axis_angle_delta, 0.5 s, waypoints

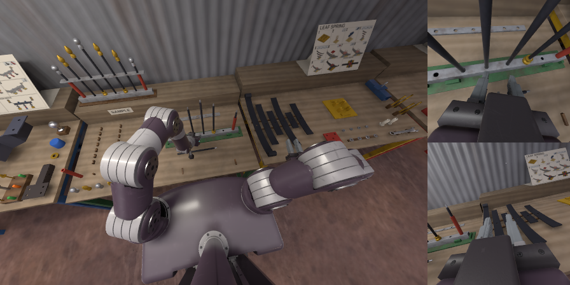R 292 -495 235, 99 -15 0, -15 -99 1, 32. L 498 5 118, 64 -28 -72, -36 -93 4, 43. Base. Camera 6 -15 907, 48 -9 -87, -19 -98 0

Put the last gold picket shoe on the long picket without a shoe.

right position: 0.0 0.0 0.0
left position: -0.4 20.7 -3.5; rotation: 0.05 -0.10 0.99 25.0; gripper: 4.6
base: 0.0 0.0 0.0
